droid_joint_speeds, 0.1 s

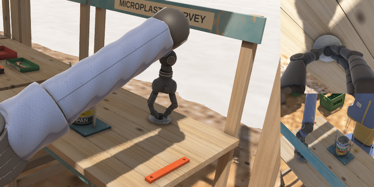R joints 117 10 -130 70 -66 36 18, 951 -72 38, 0 0 -100, -65 76 0, 20, tips 0 -22 176, 15 19 178, -15 21 178. Torso joints 467. Base. Camera -196 -837 652, 74 58 -36, 64 -76 9

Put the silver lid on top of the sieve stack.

[0.04, 0.00, 0.02, 0.03, -0.03, 0.01, 0.01, 0.97, 0.000, 0.000, 0.000, 0.000, 0.000, 0.000, 0.000, 0.000, 0.000, 0.000, 0.000, 0.000, 0.00]
